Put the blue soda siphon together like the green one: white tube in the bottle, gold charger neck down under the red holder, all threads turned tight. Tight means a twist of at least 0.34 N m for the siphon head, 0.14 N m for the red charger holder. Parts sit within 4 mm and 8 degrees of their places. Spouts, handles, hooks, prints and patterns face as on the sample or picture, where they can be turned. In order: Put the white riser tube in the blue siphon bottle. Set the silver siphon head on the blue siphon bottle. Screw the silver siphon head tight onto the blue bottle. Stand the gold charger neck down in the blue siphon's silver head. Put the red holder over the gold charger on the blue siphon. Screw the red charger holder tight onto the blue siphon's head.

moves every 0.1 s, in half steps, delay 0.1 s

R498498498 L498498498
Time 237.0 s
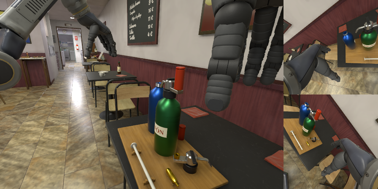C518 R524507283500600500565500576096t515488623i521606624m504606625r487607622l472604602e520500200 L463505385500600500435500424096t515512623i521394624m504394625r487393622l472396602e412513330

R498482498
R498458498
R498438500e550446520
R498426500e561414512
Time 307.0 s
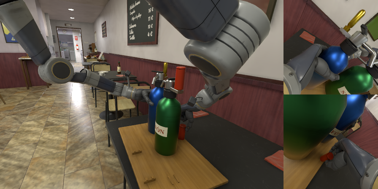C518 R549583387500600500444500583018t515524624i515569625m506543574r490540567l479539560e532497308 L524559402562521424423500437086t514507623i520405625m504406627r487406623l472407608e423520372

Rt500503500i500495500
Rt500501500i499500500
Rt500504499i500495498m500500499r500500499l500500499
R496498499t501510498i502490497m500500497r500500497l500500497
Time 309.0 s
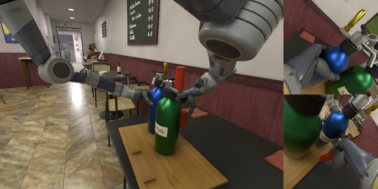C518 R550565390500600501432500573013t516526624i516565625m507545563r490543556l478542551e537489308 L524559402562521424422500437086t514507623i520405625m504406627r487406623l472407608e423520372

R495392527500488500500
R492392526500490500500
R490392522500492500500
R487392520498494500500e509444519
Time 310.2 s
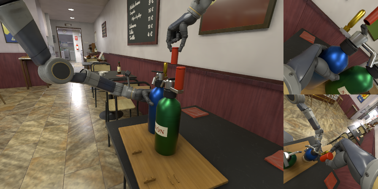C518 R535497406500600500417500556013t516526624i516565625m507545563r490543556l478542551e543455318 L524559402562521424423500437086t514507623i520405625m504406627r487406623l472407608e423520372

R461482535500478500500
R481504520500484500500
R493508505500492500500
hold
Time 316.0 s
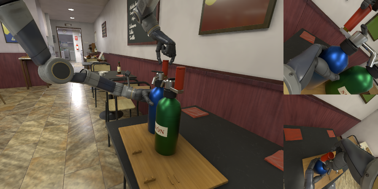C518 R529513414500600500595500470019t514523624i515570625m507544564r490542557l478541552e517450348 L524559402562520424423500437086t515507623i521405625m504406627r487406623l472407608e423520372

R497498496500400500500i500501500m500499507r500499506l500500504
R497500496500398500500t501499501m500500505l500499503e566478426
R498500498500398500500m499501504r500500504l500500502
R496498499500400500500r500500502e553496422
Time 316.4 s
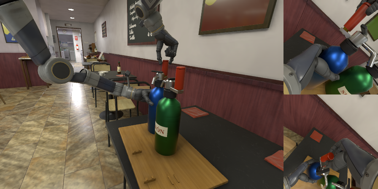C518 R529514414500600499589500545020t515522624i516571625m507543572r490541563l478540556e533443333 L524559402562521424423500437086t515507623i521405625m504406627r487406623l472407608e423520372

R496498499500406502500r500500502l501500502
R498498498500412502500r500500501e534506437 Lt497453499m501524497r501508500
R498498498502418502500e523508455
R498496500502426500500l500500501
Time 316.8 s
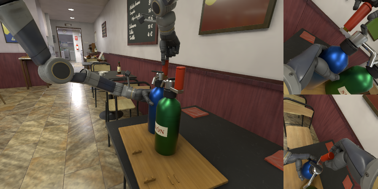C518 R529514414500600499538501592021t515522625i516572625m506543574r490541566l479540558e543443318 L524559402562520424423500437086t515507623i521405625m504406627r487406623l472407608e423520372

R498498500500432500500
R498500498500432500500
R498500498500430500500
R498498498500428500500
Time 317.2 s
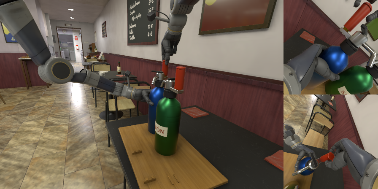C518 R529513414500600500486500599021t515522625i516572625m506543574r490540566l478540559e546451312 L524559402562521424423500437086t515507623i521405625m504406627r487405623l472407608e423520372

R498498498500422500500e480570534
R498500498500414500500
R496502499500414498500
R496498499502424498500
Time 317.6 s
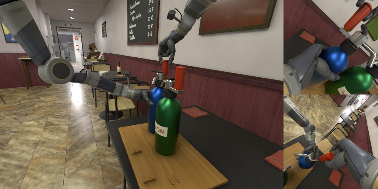C518 R529513414500600500432500573021t515522625i516572625m506543574r490540566l478540559e542464319 L524559402562521424423500437086t515507623i521405625m504406627r487405623l472407608e423520372

R498498498500432498500
R497498496500442498500
R495498497500468500500
hold
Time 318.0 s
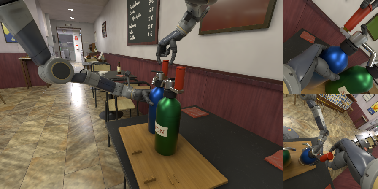C518 R529513414500600500406500534021t515522625i516572625m506543574r490540566l478540559e532462335 L524559402562520424423500437086t515507623i521405625m504406627r487405623l472407608e423520372

hold
hold
hold
R497498496
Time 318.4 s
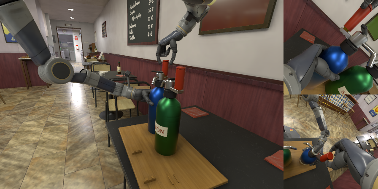C518 R529513414500600500406500533021t515522625i516572625m506543574r490540566l478540559e530462337 L524559402562520424423500437086t515507623i521405625m504406627r487405623l472406608e423520372

R497498496
hold
R499498494
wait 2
R495498497500504500500t500506500i500495500
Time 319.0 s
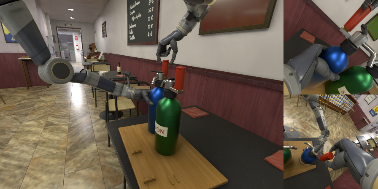C518 R529513414500600500406500534021t515522625i516572625m506543574r490540566l478540559e530462337 L524559402562521424423500437086t515507623i521405625m504406627r487405623l472406608e423520372

R496498499500508500500i500490500
R497498496502506500500t500506500
R497498496502504500500t500505500i500498500
R497500496500506500500t500507498i500495498
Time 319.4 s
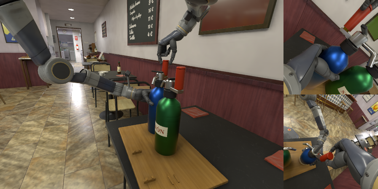C518 R529513414500600500407500537014t515526625i515566626m506543574r490540566l478540559e532462335 L524559402562521424423500437086t515507623i521405625m504406627r487405623l472406608e423520372

R497500496500508500500t501513496i501489496m500500497r500500497l501500498
R497498496500516500500t502517494i502483494e514500485
R498498498500528500500t502517495m500500497r500500497l501500497
R497498496500552498500t502517495m500500497r500500497
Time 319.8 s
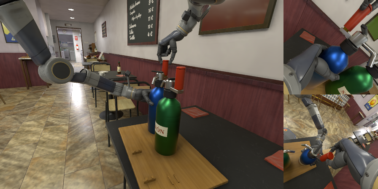C518 R529513414500600500412500547012t515528624i515565625m506544571r490540563l479540557e534463332 L524559402562520424422500437086t515507623i521405625m504406627r487405623l472406608e423520372

R497498496500576498500m500500497r500500497l500500498e545506421
R499498496502584500500m500500497r500500497l500500498
R497498496502584502500m500500497r500500497l500500498
R496498499502580502500e520472462
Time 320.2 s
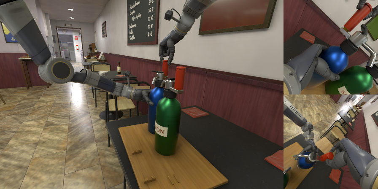C518 R529514414501600500450501587012t515528624i515565625m506544568r490540560l479540554e543464317 L524559402562521424422500437086t515507623i521405625m504406627r487405623l472406608e423520372

R496498499500574502500m500500497r500501497l500501498
R496498499500572502500
R496498499500572500500m500501497l500501498
R496498499500572500500
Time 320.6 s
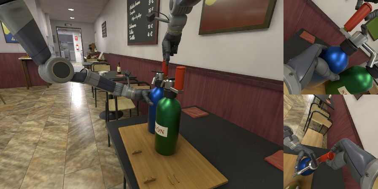C518 R529514413500600500504500600012t515528624i515565625m506544565r490541557l478541552e546456311 L524559402562521424422500437086t514507623i521405625m504406627r487405623l472406608e423520372

R496498499500574500500r499501499l500501499
R498498498500584500500
R498498500500594500500
R498498500502598500500e457498579
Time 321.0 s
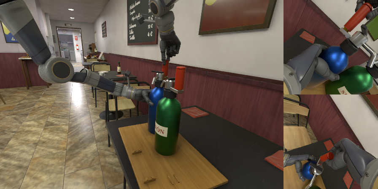C518 R529514413500600500560500580012t515528624i515565625m506545563r490542556l478542551e544450318 L524559402562521424423500437086t514507623i521405625m504406627r487405623l472406608e423520372

R498498498502598500500
R498498498500600500500e439506582
R496498499498600500500r500501500
R495498497498598500500
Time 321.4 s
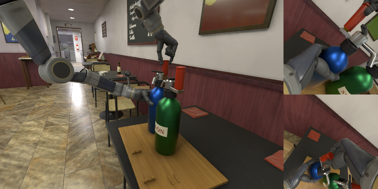C518 R529514414500600501599500517012t514528624i515565625m506545563r490542556l478542551e533450334 L524559402562520424423499437086t514507623i521405625m504406627r487405623l472406608e423520372

R497498496500596500500t502514497i502487497e419516573
R497498496500584500500t501505499i501495499
R497498496500566500500t500499500i500501500r500499500 Lt499453499r501509501l500506502
R497498496500556502500t501498500i500502500
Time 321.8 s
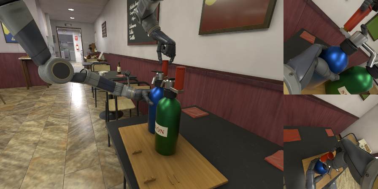C518 R529514414501600500588500452013t514527624i515566625m506545563r490542556l478542551e517454348 L524559402562520424422499437086t514507623i521405625m504406627r487405623l472406608e423520372

R497498496500542500500t501497500i500503500
R497500494t501497500i500503500 Lr501508500l501507502
R499500494500490500500
R501498494500460500500t500498500m500499502r500500502l500499501
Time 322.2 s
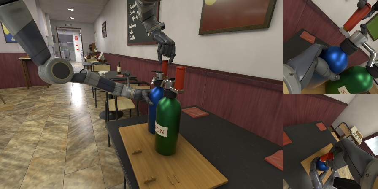C518 R528514414500600500575500433019t515524624i515570625m506545563r490542556l478542551e506456354 L523559402562520424422500437086t516507623i521406625m504406627r488406623l472407608e423520372

R501498494500442500500i500501500m500499506r500500504l500498504e568484462
R501498494500434500500i500501500m500498507r500499503l500499503
R499498496500420500500i500501500m500499507r500499506l501499505
R498498498500406502500m500500505l501499504
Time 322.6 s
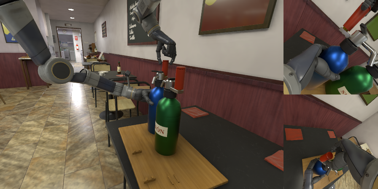C518 R529513413501600500596499473020t515522624i515571625m506543569r490541560l478540554e519453347 L524559402562521424423500437086t516507623i521406625m504406627r488406623l472407608e423520372

R498500498500400502500r500500504l501499504e572482426 Lt496453499r501508500l502507502
R497500496500398500500r500500502
R497498496500398500500m500501502r500500502l500500502e558494423
R498498498500400500500
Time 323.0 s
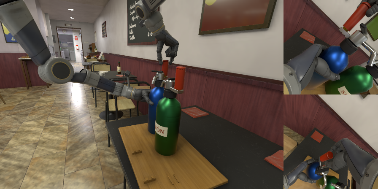C518 R529514413500600500588500548020t515522624i515572625m506543573r490540565l479539559e535450331 L524559402562521424422500437086t516507623i521406625m504406627r488406623l472408608e423520372

R498498498500406500500e539508430
R498500498500410502500e528502440 Lt495452499
R498498500502418502500
R498498500502426500500e513522471
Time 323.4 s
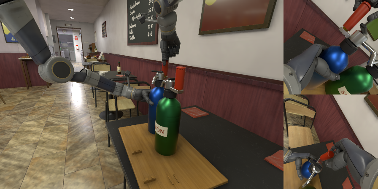C518 R529514413500600499534500594021t515522624i515572625m506544574r490540566l478539560e544450316 L524559402562521424423500437086t516507623i521406625m504406627r488406623l472408608e424520372

R498498500500428500500
R500498500500430500500
R500500498500430500500
R498500498500428500500 Lt494452499
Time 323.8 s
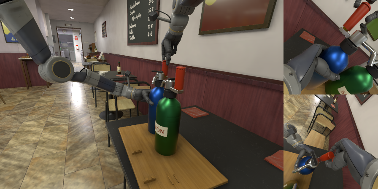C518 R529513414500600500481500598021t515522624i515572625m506544574r490540566l478539560e546457311 L524559402562521424423500437086t516507623i521406625m504406627r488406623l472408608e424519372

R496498499500420500500
R496498499500414498500
R496500499500418498500
R496500499500428500500
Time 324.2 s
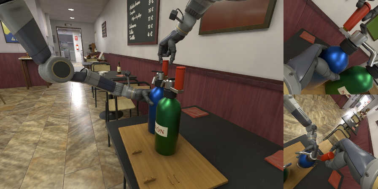C518 R529514414500600500428500570021t515522624i515572625m506544574r490540566l478539560e542465320 L524559402562521424423500437086t516507623i521406625m504406627r488406623l472408608e424519372

R498498498500434498500
R498496498502450498500
R497498496502476500500
hold
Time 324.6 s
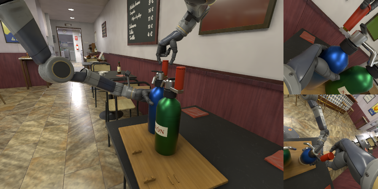C518 R529514414500600501406500534021t515522624i515572625m506544574r490540566l478539560e531462335 L524559402562520424423500437086t516507623i521406625m504406627r488406623l472408608e424519372

R499498496 Lt493452499m501523497l503507502
hold
hold
R496498499500506498500t500508500i500492500
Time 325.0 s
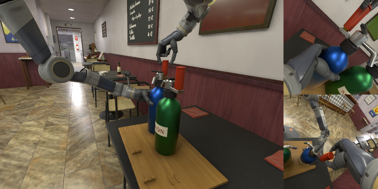C518 R529514414500600501406500533021t515522624i515572625m506544574r490540566l478539560e530462337 L524559402562521424423500437086t515507623i521406625m505406627r488406623l472407608e424519372

R496498501500508500500t500503500i500498500
R498500498500506500500t501508498i501492498m500500498r500500499l501500498
R498498498500506500500t500502499i500497499m500500499r500499500l501500500
R497498496500506500500t501508498i501491498m500500498r500500499l500500499
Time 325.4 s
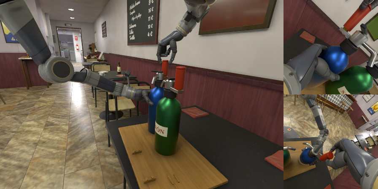C518 R529514414500600500407500537013t515527624i515567625m506544573r490540565l479539559e531462336 L524559402562521424423500437086t515507623i521406625m505406627r488406623l472407608e424519372

R495498497500508500500t502514497i502486497m500500497r500500497l500500497
R497498496500516500500t502517496i502484496l501500497
R497498496500528500500m500500497r500500497l501501497e525504469
R497498496500552500500m500500497r500500497l501501498
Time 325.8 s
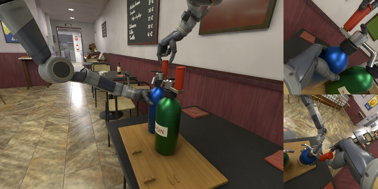C518 R529514415500600500412500547012t515528624i516566625m506544570r490540563l479539556e533463333 L524559402562520424423500437086t515507623i521406625m505406627r488406623l472407608e424519372

R499498496500576500500i502484495m500500497l500500498
R499498496502584500500m500500497r500500497l500500498e540502428
R497498496502584500500
R496498499500580500500m500500497r500501497l500501498e520468464
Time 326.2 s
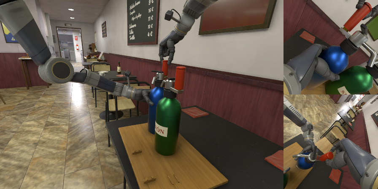C518 R530514414501600500450501587012t515528624i515566625m506544567r490540559l479540554e543464317 L524559402562521424422499437086t515507623i521406625m505406627r488406623l472407608e423520372

R494498501500574502500 Lm500523497r500509501l502506502
R494498501502572502500
R496498499502572502500t501511497i501490497m500501498r500501499l500501499
R498498498500572500500t502506499i501494499
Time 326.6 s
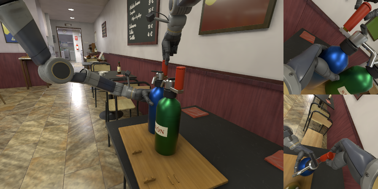C518 R529514414500600500504500600012t514528624i515566625m506544564r490541557l478541552e546456311 L524559402562520424422499437086t514507623i521406625m504406627r487406623l472407608e423520372

R498500500500574500500r499501499 Lr501508500l502506502
R496500501500584500500t502509498i501492498r499501499
R496498499500594500500t502511497i501490497r500502499
R498500500500598500500t502513497i501489497e457496577
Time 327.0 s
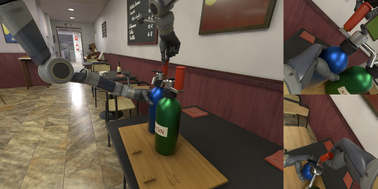C518 R529514414500600500560500580013t514527624i516566625m506545563r490542556l478541551e543451318 L524558402562520424423499437086t514507623i521406625m504406627r487405623l472407608e423520372

R498500500500598500500t503515496i502487496
R498498498500600500500t503516496i502486496e439508582
R498498498500600500500t504517495i502485496
R498498498500600500500e424516576
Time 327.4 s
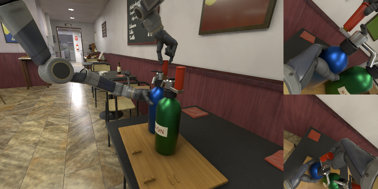C518 R529514414500600501599500517013t514527624i516565625m506545563r490543556l478541551e533451334 L524558402562520424423499437086t514507623i521405625m504406627r487405623l472407608e423520372

R497498496498598500500t503514497i501489497
R495500497498582502500t501505499i500496499
R495500495500562502500t500499500i500501500 Lt496453499r501509501l501506502
R497500494500554500500t500498500i500502500 L497498496
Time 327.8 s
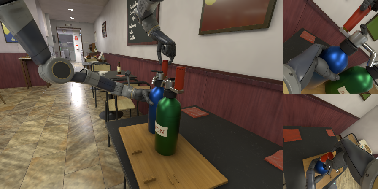C518 R529514415500600501588500453014t513527624i515566625m506545563r490543556l478541551e517455349 L524558402562520424422499437086t514507623i521405625m504406627r487405623l472407608e423520372

R499500496498546500500t501497500i501503500
R497500494t501496500i501503500
R497500494500498500500
R499498496502472500500i500501500m500500502r500499501l500499501
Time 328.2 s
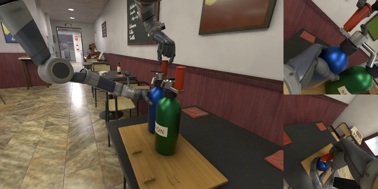C518 R529514414500600500574500433019t514523624i516570625m506545563r490543556l478541551e504456355 L523559402562520424422500437086t514507623i521406625m504406627r488405623l472407608e423520372

R501498496500450500500i499501500m500499506r500500503l500499504e564486469
R501498494500442500500t501500500i499501500m500498507r500499504l500499503 Lt497453500r500508500
R499500494500430502500m500499507r500497505l501499506
R497500496500412502500i500501500m500500505r500498506
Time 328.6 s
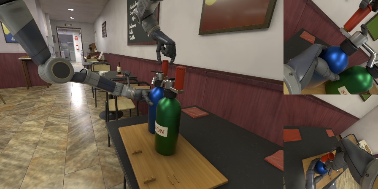C518 R529514414500600500594500465020t514522624i515571625m506543569r490542559l478540555e517454349 L524559402562521424423500437086t514507623i521406625m504406627r487405623l472406608e423520372

R498498498500402500500m500500502r499500504l501499504e573480432
R498498498500398500500m500500502r500500502
R497498496500398500500m500500502r500500502e562488424
R497498496500398500500
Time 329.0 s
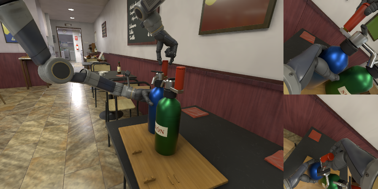C518 R529514414500600500592500539020t515522624i515572625m506543573r490541564l479539559e533451334 L524559402562521424423500437087t514508623i521406625m504406627r487405623l472406608e423520372

R497498496500402500500e544504427
R498498498500408502500e535504433
R498498500500414502500e523504447
R498498500502422502500 Lt498452500r501509501l501507502
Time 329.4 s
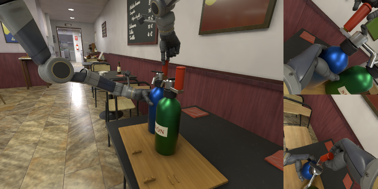C518 R529514414500600499542501591020t515522624i515572625m506543574r490541566l479539559e544450317 L524559402562521424423500437087t514508623i521406625m504406627r487405623l472406608e423520372

R498498500502428502500
R498498500500430500500
R498500500500430500500e496542503 Lt499452500r501507500l501508502
R498500500500430500500
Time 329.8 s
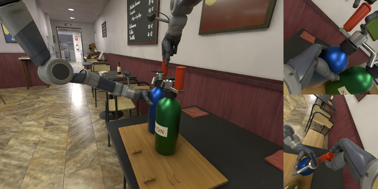C518 R529514414500600500488500599020t515522624i515572625m506543574r490541566l479539559e546456311 L524559402562521424423500437087t514508623i521406625m504406627r487406623l472407608e423521372

R498498500500424498500
R496500499500416498500
R496500499500416500500 Lr500508500l502506502
R496500499500424500500
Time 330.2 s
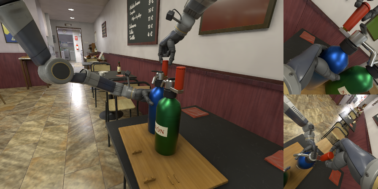C518 R529514414500600500434500575020t515522624i515572625m506543574r490541566l479539559e542464318 L524559402562521424423500437087t516508623i521406625m504406627r488406623l472408608e423521372

R498498498502434498500
R498498498502442498500
R497498496500462500500
R497498496500484500500 Lt496452500
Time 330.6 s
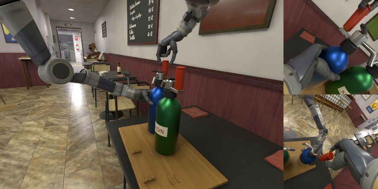C518 R529514415500600501407499537020t515522624i515572625m506543574r490541566l479539559e532463334 L524559402562521424423500437087t516508623i521406625m504406627r487406623l472407608e423521372

hold
hold
R497498496500504498500t500502500i500498500
R495498497500508498500t500510500i500490500
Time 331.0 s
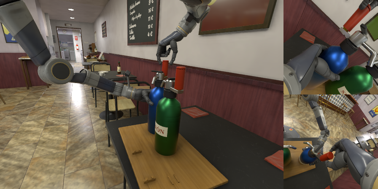C518 R529514414500600501406500533020t515522624i515572625m506543574r490541566l479539559e529462337 L524559402562521424423500437087t515508623i521406625m504406627r487406623l472407608e423521372

R495500497500508500500t500504499i500496499
R497498496500506500500t500499500i500498500
R498498498500506500500t501504499i501495499
R498498498500508500500t501512498i501488498m500500497r500500498l500500498
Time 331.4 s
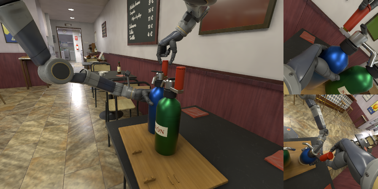C518 R529514415500600500408500538015t515525624i515567625m506543574r490541566l479539559e531463335 L524559402562521424423500437087t515508623i521406625m504406627r487406623l472407608e423521372

R497498496500516500500t502518496i502483495r500500497e514502485
R497498496500528500500m500500497l501500497
R499500496500552500500t502518495i502483494m500500497r500500497
R499500496500576500500m500500497r500500497l501501497e547508421
